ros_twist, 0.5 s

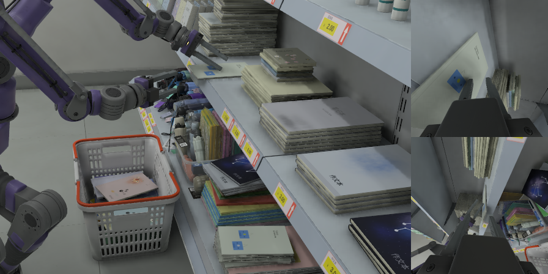R 328 503 507, 15 99 -1, 1 -1 -100, 44. L 347 764 504, 84 26 -47, 45 15 88, 29. Camera 1156 -722 1040, -45 78 -43, 86 51 3

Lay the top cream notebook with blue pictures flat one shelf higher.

right_twist: {linear: {x: 0.000, y: 0.000, z: 0.000}, angular: {x: 0.00, y: 0.00, z: 0.00}}
right_gripper: {position: 0.044}
left_twist: {linear: {x: 0.077, y: 0.095, z: -0.002}, angular: {x: 0.00, y: 0.00, z: 0.00}}
left_gripper: {position: 0.032}
